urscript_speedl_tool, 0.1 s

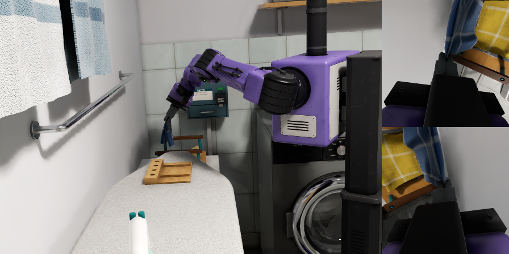R -112 375 1892, -57 82 -7, -82 -57 4, 3. L -119 378 1766, -56 81 14, 82 58 -4, 4. Base. Camera 612, -2 23 97, 100 7 0

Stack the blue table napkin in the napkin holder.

speedl(in_tool([-0.008, -0.022, 0.085, -0.23, -0.04, -0.02]), a=5) # right
rq_move(239) # right
speedl(in_tool([-0.009, 0.020, 0.092, 0.24, 0.01, 0.03]), a=5) # left
rq_move(238) # left
set_base([0.000, 0.000, 0.00])
